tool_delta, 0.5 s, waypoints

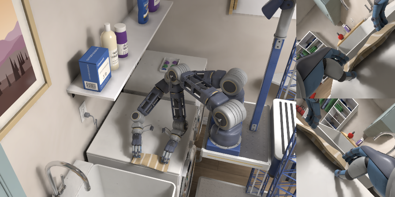R -70 1351 1123, 7 89 -46, -14 -45 -88, 37, tips 13 15 104, 18 65 105, 3 66 105, -10 65 102. L 73 1350 1085, -29 88 -37, 29 45 85, 37, tips 13 -15 104, 17 -65 105, 3 -65 105, -11 -65 102. Camera 1377, -1 64 77, 100 1 0

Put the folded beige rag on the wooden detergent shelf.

R497502510517502503487t500506500i500493500m500493500r500490500 L498498510483500497488t500493500i500506500m500506500r500509500
